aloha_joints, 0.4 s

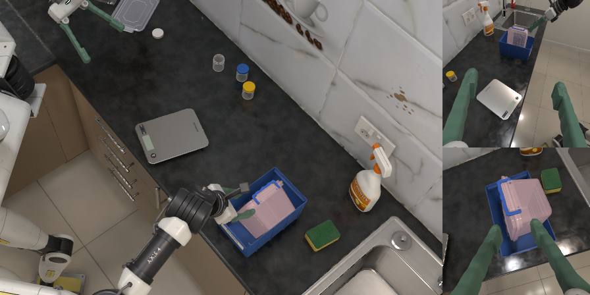R joints 116 4 -74 70 -67 -22 -68, 738 93 245, 49 41 -77, 59 -81 -6, 48. L joints 131 132 -46 144 -57 45 -76, 300 445 445, 75 -42 -50, -52 -85 -7, 124. Torso joints 457. Camera 662 -552 1646, 0 50 -86, 99 10 6
[2.291, 2.307, -0.807, 2.512, -1.003, 0.778, -1.330, 1.00, 2.020, 0.065, -1.285, 1.219, -1.168, -0.389, -1.186, 0.39, 0.457]

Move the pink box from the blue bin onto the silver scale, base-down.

[2.291, 2.307, -0.807, 2.511, -1.003, 0.778, -1.331, 1.00, 1.978, 0.012, -1.330, 1.106, -1.070, -0.390, -1.268, 0.39, 0.457]
